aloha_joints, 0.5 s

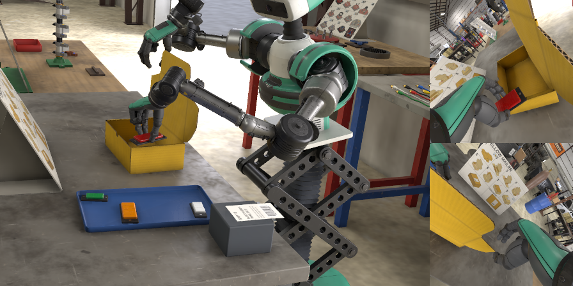R joints 95 46 -55 123 64 -109 55, 476 -142 248, 1 -14 -99, 100 8 -1, 28, tips 15 26 124, 23 68 125, 6 69 125, -10 40 66, -21 40 59. L joints 69 43 -40 88 92 -80 -40, 574 158 120, 2 -10 -99, -30 95 -10, 29, tips 15 -24 124, 23 -68 125, 7 -68 125, -11 -43 56, -22 -41 51. Torso joints 182. Base. Camera 1019 1712 688, -36 -87 -34, -93 35 9
[1.197, 0.752, -0.699, 1.537, 1.605, -1.401, -0.690, 0.30, 0.015, -0.024, 0.124, 0.023, -0.068, 0.125, 0.007, -0.068, 0.125, -0.011, -0.043, 0.056, -0.022, -0.041, 0.051, 1.661, 0.806, -0.956, 2.150, 1.117, -1.898, 0.969, 0.29, 0.015, 0.026, 0.124, 0.023, 0.068, 0.125, 0.006, 0.069, 0.125, -0.010, 0.040, 0.066, -0.021, 0.040, 0.059, 0.182, 0.000, 0.000, 0.000]

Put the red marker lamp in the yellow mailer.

[1.278, 0.501, -0.776, 1.362, 1.660, -1.495, -0.928, 0.15, 0.017, -0.042, 0.120, 0.023, -0.061, 0.124, 0.006, -0.060, 0.122, -0.011, -0.043, 0.056, -0.022, -0.041, 0.051, 1.660, 0.807, -0.956, 2.150, 1.117, -1.898, 0.968, 0.29, 0.015, 0.026, 0.124, 0.023, 0.068, 0.125, 0.007, 0.068, 0.125, -0.010, 0.041, 0.066, -0.022, 0.039, 0.059, 0.182, 0.000, 0.000, 0.000]
